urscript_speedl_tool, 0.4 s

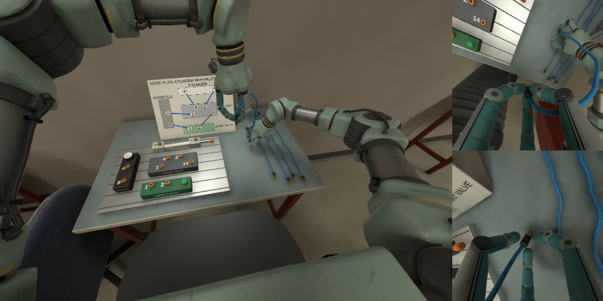R 131 551 566, -34 91 22, 67 40 -62, 25, tips 0 -23 145, 16 10 145, -18 10 144. L 32 263 372, 14 99 2, 41 -7 91, 8, tips 0 12 146, 10 -6 146, -10 -6 146. Base. Head -10 48. Camera 585, 0 75 67, 100 0 0

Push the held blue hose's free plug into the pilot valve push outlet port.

speedl(in_tool([0.000, 0.000, 0.000, 0.00, 0.00, 0.00]), a=5) # right
rq_move(214) # right
set_thumb([0.000, -0.001, 0.007]) # right
set_index([0.010, 0.006, 0.009]) # right
set_middle([-0.010, 0.005, 0.011]) # right
speedl(in_tool([0.000, 0.000, 0.000, 0.00, 0.00, 0.00]), a=5) # left
rq_move(255) # left
set_thumb([0.000, 0.000, 0.000]) # left
set_index([0.000, 0.000, 0.000]) # left
set_middle([0.000, 0.000, 0.000]) # left
set_base([0.000, 0.000, 0.000])
set_head([0.00, 0.00])
